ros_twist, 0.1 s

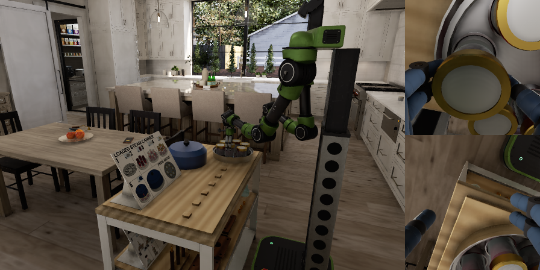R 298 -441 939, -1 2 -100, -45 89 2, 84, tips 0 -51 145, 12 50 146, -12 50 147. L 492 -184 911, -1 4 -100, 10 -99 -5, 57, tips 0 38 145, 12 -36 146, -12 -36 146. Base. Camera 20 1452 1516, 36 -88 -29, -92 -38 0

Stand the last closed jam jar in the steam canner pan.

right_twist: {linear: {x: 0.000, y: 0.000, z: 0.000}, angular: {x: 0.00, y: 0.00, z: 0.00}}
right_gripper: {position: 0.084}
right_thumb: {thumb_x: 0.000, thumb_y: 0.000, thumb_z: 0.000}
right_index: {index_x: 0.000, index_y: 0.000, index_z: 0.000}
right_middle: {middle_x: 0.000, middle_y: 0.000, middle_z: 0.000}
left_twist: {linear: {x: 0.001, y: 0.000, z: -0.060}, angular: {x: 0.00, y: 0.00, z: 0.00}}
left_gripper: {position: 0.043}
left_thumb: {thumb_x: 0.000, thumb_y: 0.000, thumb_z: 0.000}
left_index: {index_x: 0.000, index_y: 0.000, index_z: 0.000}
left_middle: {middle_x: 0.000, middle_y: 0.000, middle_z: 0.000}
cmd_vel: {linear: {x: 0.000, y: 0.000}, angular: {z: 0.00}}
